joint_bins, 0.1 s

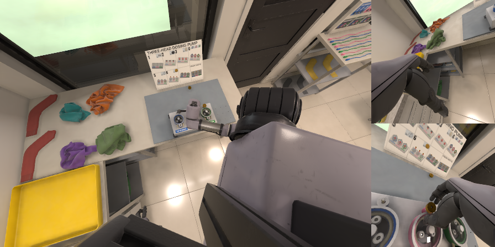R joints -25 10 106 -28 -77 89, 265 -422 913, 0 0 -100, 20 -98 0, 39, tips 15 20 124, 23 73 125, 5 74 126, -11 40 62, -27 39 55. L joints -39 2 143 13 -69 -19, 250 240 1022, 0 0 -100, -94 34 0, 96, tips 15 12 123, 26 -105 124, 5 -106 125, -16 -106 122, -40 -102 103. Torso joints 647. Base. Camera 177 -49 1732, 10 -30 -95, -94 -33 0

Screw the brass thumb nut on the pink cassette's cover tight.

128 128 128 128 128 128 100 128 128 128 128 128 128 128 128 127 128 128 129 128 128 129 128 128 128 128 128 128 255 128 128 128 128 128 128 128 128 128 128 128 128 128 128 128 128 128 128 128
